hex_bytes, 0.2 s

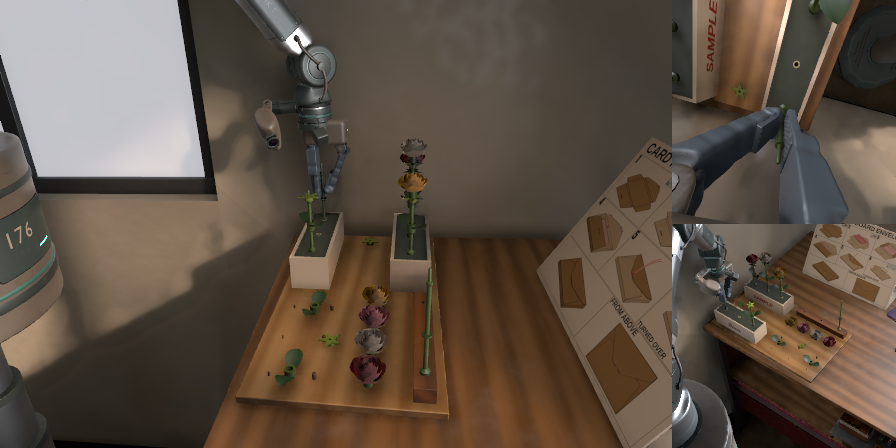R -42 346 924, 3 100 -1, -99 3 14, 5. Base. Camera 1302, -2 41 91, 100 4 0

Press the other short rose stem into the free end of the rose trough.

8027FE872800800800FFF800800800
